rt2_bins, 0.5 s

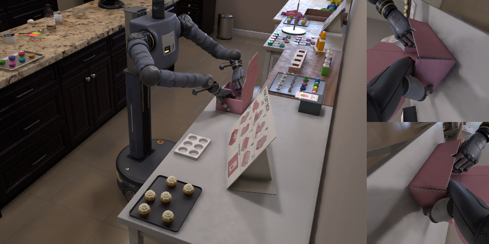R 563 -88 20, 60 -1 -80, -10 99 -9, 5, tips 12 38 123, 21 57 124, 4 59 124, -12 58 120, -28 60 109. L 548 124 34, 59 3 -81, -11 99 -4, 14, tips 14 -38 122, 21 -68 125, 4 -67 124, -13 -65 122, -28 -68 110. Base. Camera 1232 -1685 964, -44 74 -52, 85 52 3

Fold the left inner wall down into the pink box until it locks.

0 128 128 128 128 128 128 255 128 128 128 128 128 128 128 128 128 128 128 128 128 128 128 128 128 127 128 128 128 255 128 124 126 128 131 126 128 131 127 128 130 128 128 129 128 128 128 128
